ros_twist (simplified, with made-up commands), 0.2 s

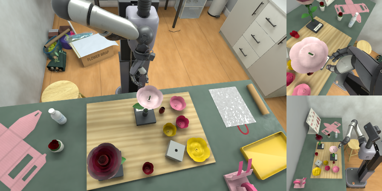R 400 -56 1174, 42 48 -77, 5 -86 -50, 18, tips 13 24 105, 20 55 105, 5 55 105, -8 34 55. Base. Camera 761 -179 1713, -47 18 -86, 18 98 10

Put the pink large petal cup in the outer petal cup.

twist: {linear: {x: -0.045, y: 0.181, z: -0.124}, angular: {x: -0.22, y: 0.10, z: -0.05}}
gripper: {position: 0.018}
thumb: {thumb_x: 0.000, thumb_y: 0.000, thumb_z: 0.000}
index: {index_x: 0.000, index_y: 0.000, index_z: 0.000}
middle: {middle_x: 0.000, middle_y: 0.000, middle_z: 0.000}
ring: {ring_x: 0.000, ring_y: 0.000, ring_z: 0.000}
cmd_vel: {linear: {x: 0.000, y: 0.000}, angular: {z: 0.00}}
